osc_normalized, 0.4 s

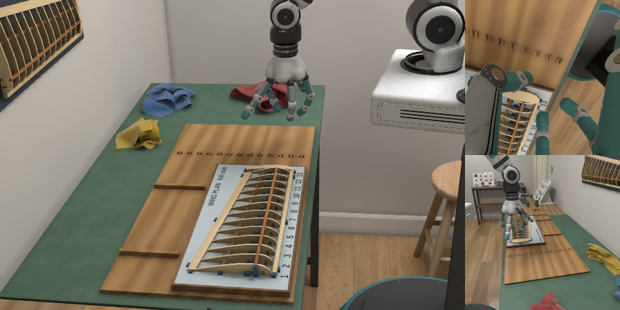R 392 115 150, 0 0 -100, -91 40 0, 50, tips 0 -33 147, 112 -37 129, 19 27 146, -20 27 147, -113 -37 129. Base. Camera -86 1622 840, 34 -82 -46, -93 -36 -5

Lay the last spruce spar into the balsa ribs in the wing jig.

done
